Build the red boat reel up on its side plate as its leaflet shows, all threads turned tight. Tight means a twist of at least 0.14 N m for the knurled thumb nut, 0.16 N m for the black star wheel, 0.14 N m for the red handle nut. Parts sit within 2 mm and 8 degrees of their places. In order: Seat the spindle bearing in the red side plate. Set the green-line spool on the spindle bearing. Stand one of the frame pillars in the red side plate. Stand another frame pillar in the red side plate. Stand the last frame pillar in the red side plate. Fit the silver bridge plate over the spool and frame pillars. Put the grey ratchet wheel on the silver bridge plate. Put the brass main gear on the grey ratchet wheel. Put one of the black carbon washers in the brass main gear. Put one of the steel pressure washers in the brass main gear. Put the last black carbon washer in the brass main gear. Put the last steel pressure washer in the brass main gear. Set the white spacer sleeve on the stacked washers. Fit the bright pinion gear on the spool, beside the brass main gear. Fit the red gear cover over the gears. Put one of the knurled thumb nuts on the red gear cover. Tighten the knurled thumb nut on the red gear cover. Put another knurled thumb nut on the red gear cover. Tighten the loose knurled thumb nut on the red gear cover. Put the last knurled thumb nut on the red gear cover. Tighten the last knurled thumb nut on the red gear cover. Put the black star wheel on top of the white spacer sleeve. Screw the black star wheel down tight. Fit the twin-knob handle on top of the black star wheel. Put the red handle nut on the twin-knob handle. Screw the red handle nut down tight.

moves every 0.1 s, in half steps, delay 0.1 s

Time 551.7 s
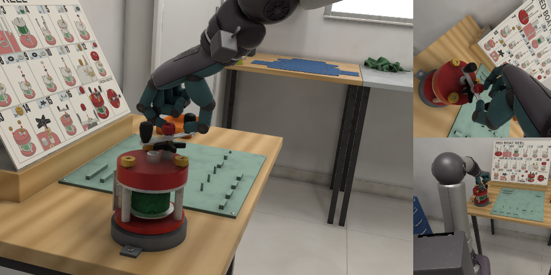C517 R492548416506597523404500527011t517528606i517566608m507544574r490540566l479539560e600465403

R466500472i500501500
R485500456
R503498452t502501500
R520498455t505502499
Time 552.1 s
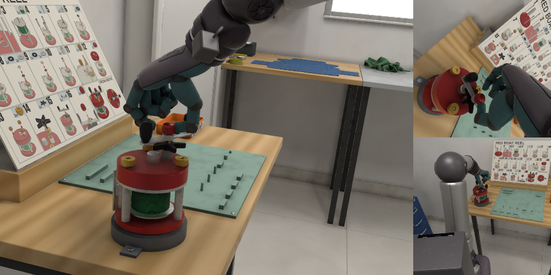C517 R489548413507597523404500527014t513526608i518566607m507544574r490540566l479539560e595467403

R533498476t505503498
R544498507
R537498531t500500499
R521498547t499500500
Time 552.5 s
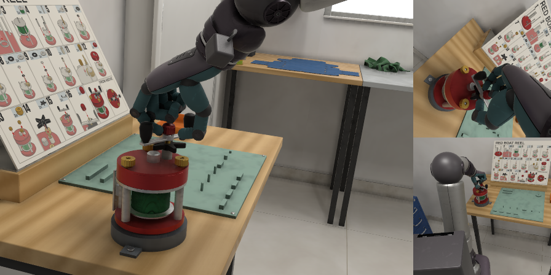C517 R492548409506597523404499526012t518529606i518568608m507544574r490540566l479539560e599466401

R503500557i500496499
R486502548i500492498
R466500520i500493498
R459500493i500499500
